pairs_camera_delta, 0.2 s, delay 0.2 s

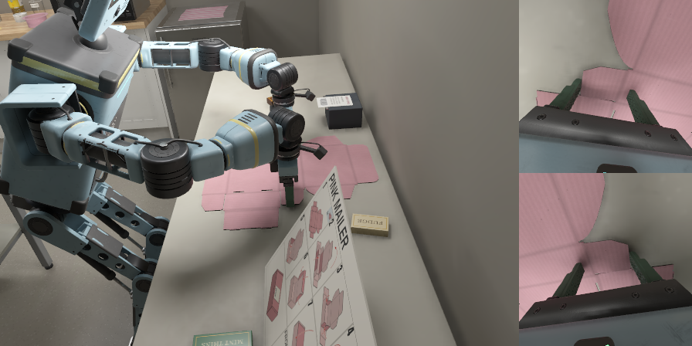R 80 49 1104, 9 80 60, -2 60 -80, 82. L 86 -112 1335, 9 83 55, -1 55 -84, 83. Base. Camera 1537, -9 -82 -57

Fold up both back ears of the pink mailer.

R: position x=-3 y=-39 z=-2 rotation rx=+1.3 ry=-0.4 rz=-0.4 grip=-2 | L: position x=-5 y=-15 z=-37 rotation rx=-1.5 ry=+0.4 rz=+0.2 grip=-3 | base forward=+0 left=+0 turn_left=+0.0
